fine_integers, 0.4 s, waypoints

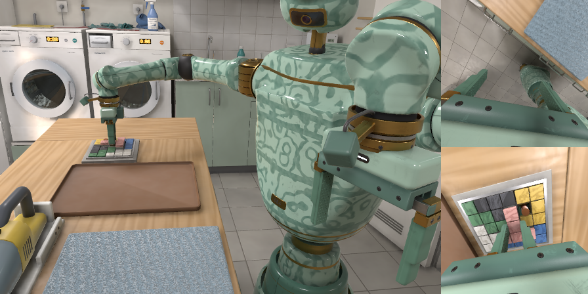R 442 -564 46, 0 1 -100, -36 -93 -1, 25. L 400 405 233, 0 0 -100, 0 -100 0, 110. Base. Camera 715 606 469, -49 -80 -36, -86 51 3
44181,-56412,4599,-30794,5809,39,2473,40034,40547,23275,31416,12,-20,11000,0,0,0

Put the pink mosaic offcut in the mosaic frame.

44147,-56296,3694,-30832,5818,-65,0,40028,40566,23268,31414,12,-13,11000,0,-1,-1
